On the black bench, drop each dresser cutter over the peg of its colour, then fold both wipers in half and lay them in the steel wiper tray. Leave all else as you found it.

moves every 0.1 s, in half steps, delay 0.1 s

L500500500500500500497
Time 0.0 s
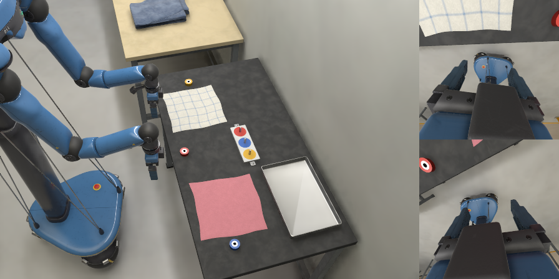C551 R447835483500600500505500400094e371802483 L439845576500600500505500400094e361804587

R500500500501500498500 L489502494499504497500
R500498500500500494500 L473504487498510493492
R499498497501502492500 L450508480497516489500
R497500497499504496500 L433512472497522484494
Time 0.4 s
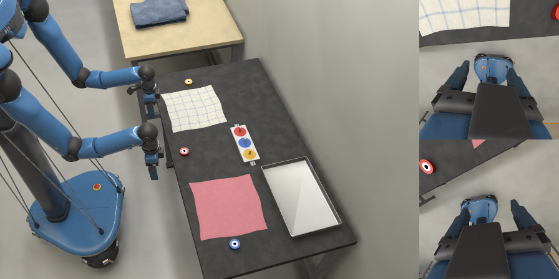C551 R447835483503600500505500400094e370803483 L435846574504600499499499400086e357805587

R495504490499510497500 L424514467497526482500
R490506480496518499496 L421514464497526482494
R486510470496528501500 L421516464495526484500
R484512465496532501500 L423516465495528484495
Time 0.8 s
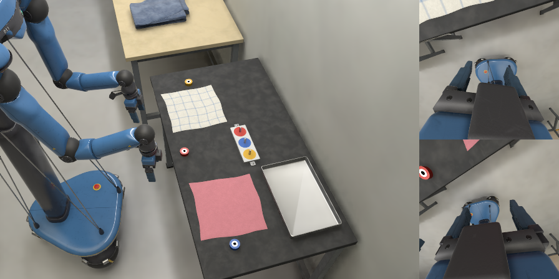C551 R446836480505600498494498400090e368803482 L418849567516599495480498402074e336809589

R485512463494534498500 L425516465495528482500
R485512463495536496495 L423514465495526482497
R483514463493536496500 L434512470496522486500
R483514463493534496500 L450508478497518489500
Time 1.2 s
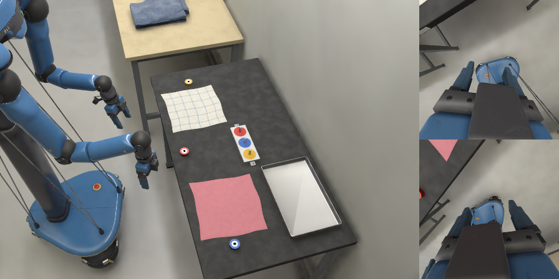C551 R442839472505600493467495406085e364805481 L401853559527595487460499408066e314807597

R485512462494534494500 L471506486498510493500
R485512462494534494496
R485514462494536494500 L500500500
R483514461494536494500
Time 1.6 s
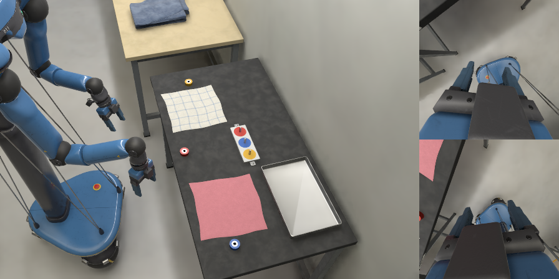C551 R438842463507599486443493418081e359806480 L396854557531594485454500411066e307805603

R483512463493534496500
R483512463494534494495
R481514462494534494500
R483512463496536494500
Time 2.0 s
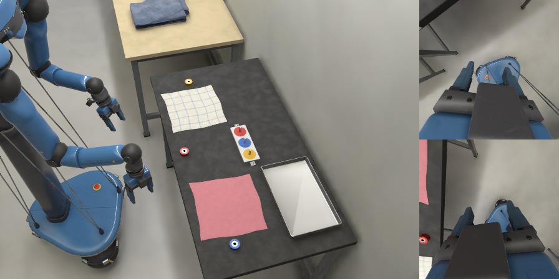C551 R435845455506598480423492437076e355807480 L396854557530594485454500411066e307805603

R483512463496536494500
R483514463493534496496
R483514463493534496500
R483512463494536494497
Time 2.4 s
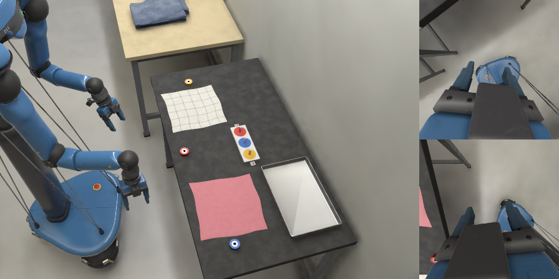C551 R431848446504597474408494461072e352808479 L396854557530594485454500411066e307805603

R481512462494536494500
R481510462494534494500
R483512463493534496500
R483512463493534496497
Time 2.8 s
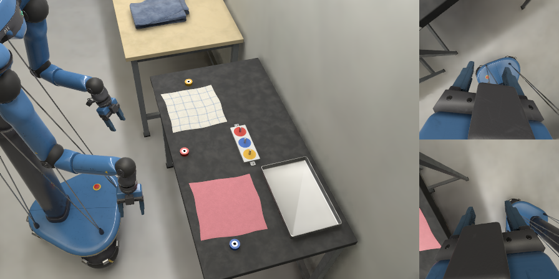C551 R427851438501595469401497487069e350808478 L396854557530594485454500411066e307805603

R485510468496530494500
R487508477495522496500
R490506484496514499500
hold
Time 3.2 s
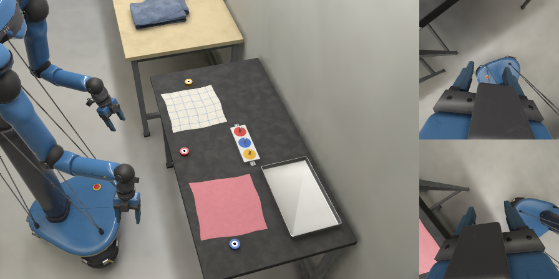C551 R423854432497594466400500508066e350808478 L396854557530594485454500411066e307805603

hold
hold
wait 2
B503498501
B507495503
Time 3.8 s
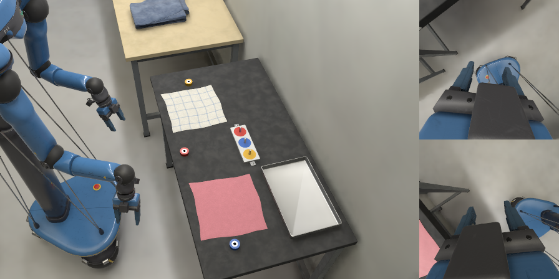C551 R423854431497594466400500509066e350808478 L396854557530594485454500411066e307805603

B512492505
B516489506
B521487508
B525484510
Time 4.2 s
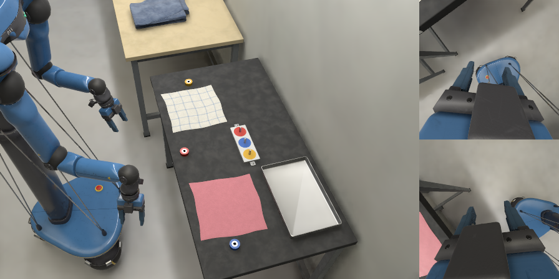C551 R429853430497594466400500508066e356808475 L400853555531594485456500410066e311805600

B528482511
B531479512
B534478513
B537476514
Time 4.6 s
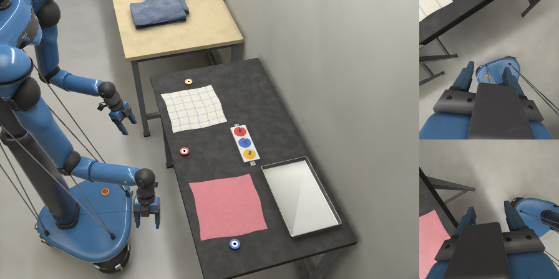C551 R446853426498594466400500504066e371808469 L412854551531594486459500409066e322805592

B539475515
B540474516
R502500501 B541474516
B541473516
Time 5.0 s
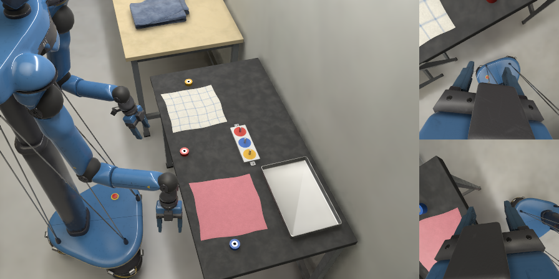C551 R468854422500594466400500500066e391808462 L429854545532594488463500407066e337805582

B541473516
B540474516
B540475516
B538475515
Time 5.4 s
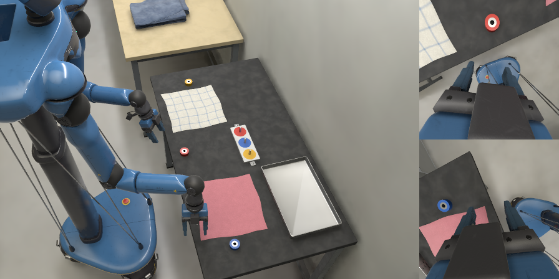C551 R493854420502594466400500495066e414808455 L448854540532594489468500405066e353805573

B535477514
B532479513
B529481511
B526483510
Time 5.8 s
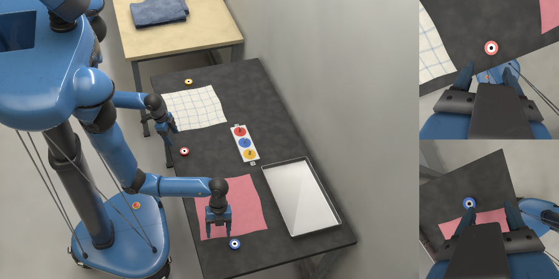C551 R515854418503594466400500490066e434808450 L464854537533594491472500404066e368805565

B522486509
B518488507
B513491505
B509494503
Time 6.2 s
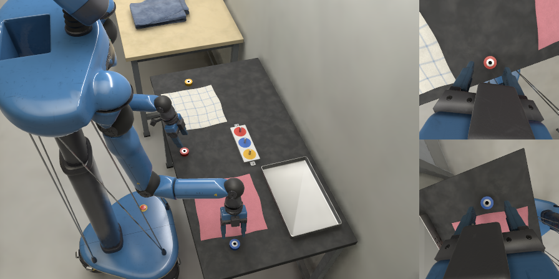C551 R528854418504594466401500488066e447808447 L474854535533594492475500403066e377805560

hold
hold
hold
hold
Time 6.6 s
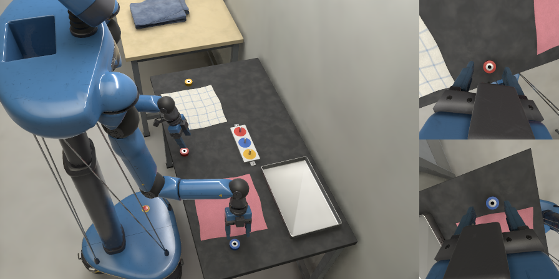C551 R531854417504594466401500487066e449808447 L477854534533594492475500403066e380805559

hold
hold
R501522498 L501522498
R497546495500502500497 L496544494500502500497
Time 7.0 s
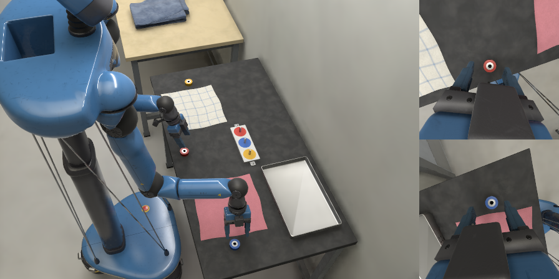C551 R531854417504594466401500487066e449808447 L476854534533594492475500403066e380805559

R494564494 L492564493500504500500
R494572494 L494572494
R495564496500502500495 L497564497500502500500
R498546499 L499546497500502500493
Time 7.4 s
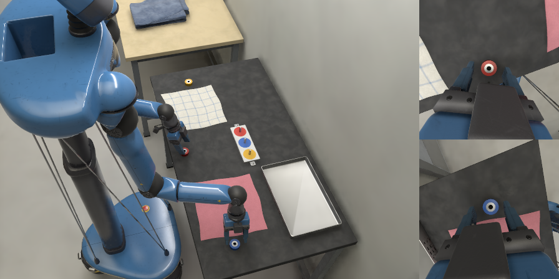C551 R530867416504594466401499488063e449808447 L475867533533594491473500404066e379805560

R500526500 L501526498
R500510500 L500510500
hold
hold
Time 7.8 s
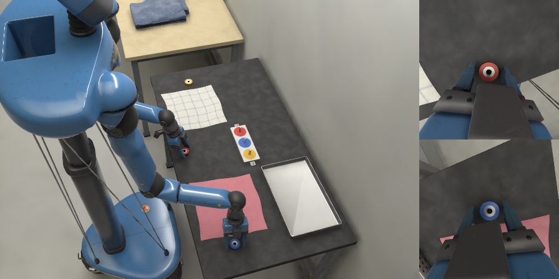C551 R530874416503594466401499489059e449808447 L475874533533594491472500404059e380805560

R500498500501500498475 L500498500500500500475
hold
L500500500
hold
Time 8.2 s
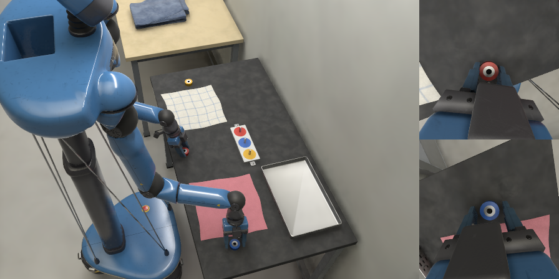C551 R530874416504594466401500489059e449808447 L475874533533594491472500404042e380805560

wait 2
L500500500500500500490
hold
R500500500499500502490
hold
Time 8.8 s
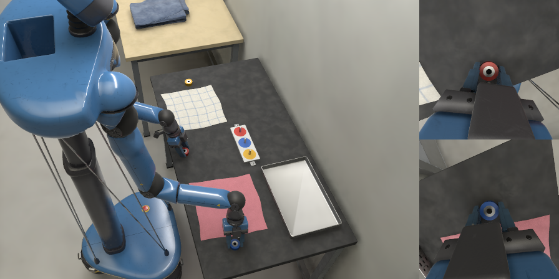C551 R530874416504594466401500489041e449808447 L475874533533594491472500404042e380805560

hold
hold
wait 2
R500476500 L500476500
R499448502500498500500 L502452501
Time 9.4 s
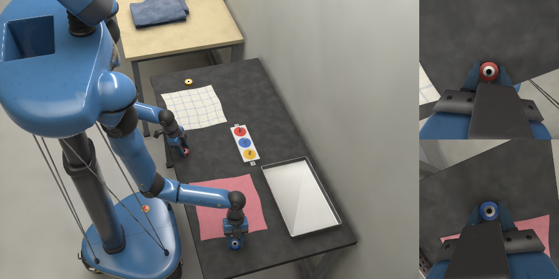C551 R530873416503594466401499489041e449808447 L475873533532594491472500404041e380805560

R501428509500494500500 L511432504500498500500
R504422520500488500500 L524424512500496500500
R511446537500478500500 L551446525500492500500
R514476553500470500500 L577474535500488500500
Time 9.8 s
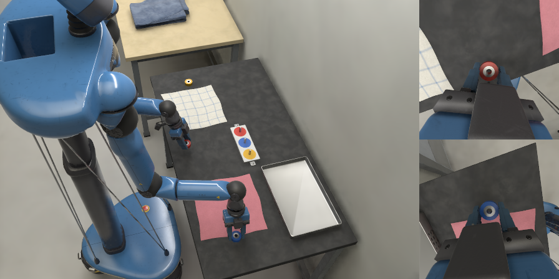C551 R530858419506594466402500482041e448808447 L479858535533594492475500403041e381806559

R516492560500464500500 L590492540500486500500
R518498562500462500500 L593498543500486500500
R515500564500464500500 L591500542500486500500
R515498564500464500500 L590498542501486498500
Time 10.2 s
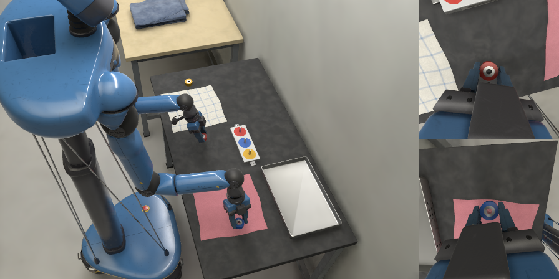C551 R534856433515594469410500456041e446808449 L499857544533594494485499401041e397809553

R513496563502464501500 L589498543503486499500
R513496565502464501500 L589498543503486499500
R515496564500462500500 L591500542500486500500
R517496564500462500500 L591500542500484500500
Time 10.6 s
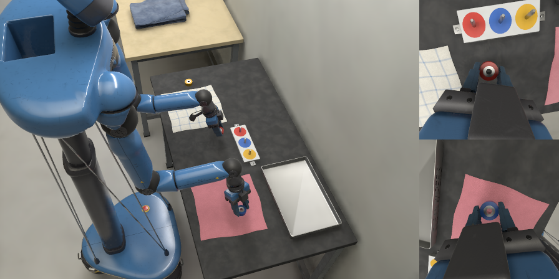C551 R537856447523594474426499433041e445808450 L519857553534594499495500400041e417808553

R515498564502464501500 L591498542501486498500
R513498563502464501500 L586498540501486498500
R513496565500464500500 L569498533501488498500
R513496565501464498500 L548498522500492500500
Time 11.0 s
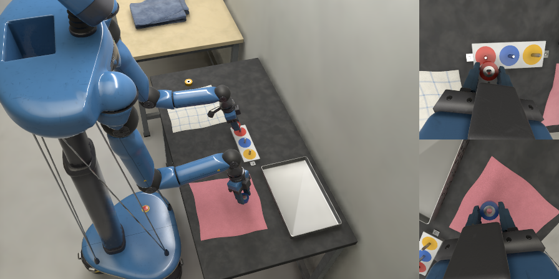C551 R541855461529594482448499414041e446808452 L539857562534594502506500400041e437804555

R513496565501462498500 L524498510
R511496564500462500500
R511496564502464501500 L498498499
R513496565502464501500
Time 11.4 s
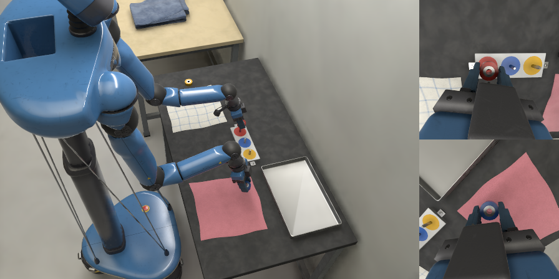C551 R544855476533594491475499403041e449808454 L544857564533594503509500400041e444801556

R513496565500462500500
R511498563500464500500
R513496565502464501500
R511496564502462501500
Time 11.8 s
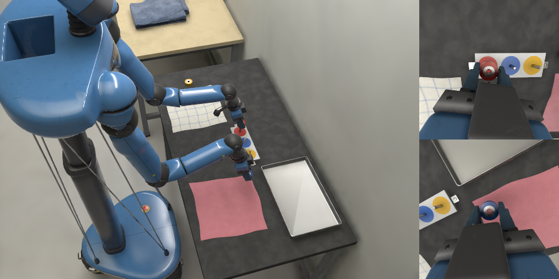C551 R547854491534594500503499400041e453807457 L544857564534594503509500400041e444801556

R511496564500464500500
R511496564500464500500
R511496564502462501500
R509496562503464499500
